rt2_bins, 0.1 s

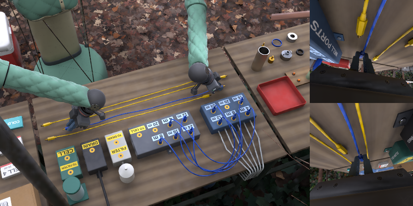R 799 -162 33, -12 -63 -77, 98 -19 1, 13. L 924 548 33, 11 63 -77, -99 17 -1, 13. Camera 1548 -170 1305, -46 27 -85, 47 88 2

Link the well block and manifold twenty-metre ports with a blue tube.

0 132 133 144 134 120 121 255 131 127 144 120 123 135 255
